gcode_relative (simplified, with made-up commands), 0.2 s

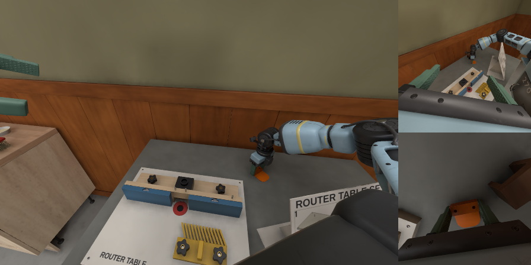R 470 -474 15, 1 1 -100, 21 -98 0, 59. L 401 140 526, 25 -88 -40, -96 -17 -21, 110. Base. Camera 104 -30 593, 77 -28 -57, -34 -94 0

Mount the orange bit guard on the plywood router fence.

T1 G91 G1 X-0.3 Y3.8 Z21.8 A0.0 B-0.7 C-0.3 S47.7
